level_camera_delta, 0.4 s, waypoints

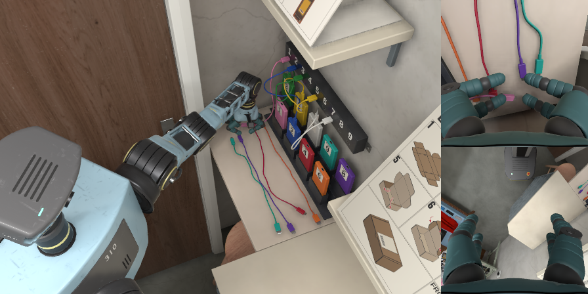R -128 675 122, 0 100 0, 49 0 87, 112, tips 19 -66 131, 19 66 131, -19 66 131, -19 -66 131. L 7 1217 976, -8 99 -7, -98 -9 -16, 24, tips 19 20 110, 19 -20 109, -19 -20 109, -19 20 109. Base. Camera 1240, -5 80 60, 100 6 0

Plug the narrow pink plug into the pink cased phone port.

R500500500500500500500 L516490506506595492499t500499500i500500500m500500500r500501500
